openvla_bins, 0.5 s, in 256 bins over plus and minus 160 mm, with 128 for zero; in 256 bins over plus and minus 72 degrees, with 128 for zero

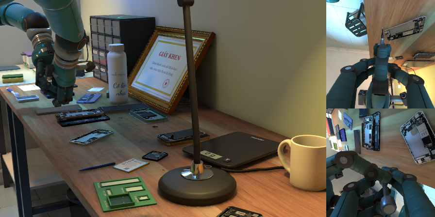R -290 -33 1242, -31 59 75, 42 79 -45, 4, tips 0 -10 145, 12 9 146, -12 13 146. L -279 -52 1216, 39 82 -41, 85 -14 51, 18, tips 0 19 145, 12 -16 147, -12 -17 146. Base. Camera 391, -2 -97 -25

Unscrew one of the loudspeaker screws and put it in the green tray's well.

128 128 128 128 128 128 0 128 128 128 128 128 128 128 128 128 128 128 128 128 128 128 10 128 123 128 128 130 127 128 134 128 128 128 128
